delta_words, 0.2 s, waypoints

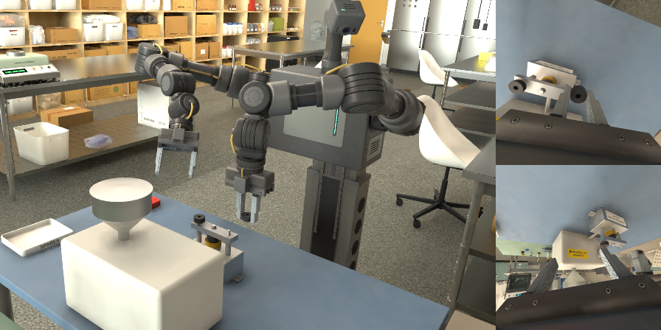R -177 473 1209, -2 68 -73, 100 8 5, 80. L 27 511 1034, 0 100 1, 85 0 -53, 28. Base. Camera 1516, 2 34 94, 100 -5 0

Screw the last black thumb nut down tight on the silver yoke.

R right 0 tipaway 1 L left 42 down 5 near 15 ccw 18 close 8 B500500501
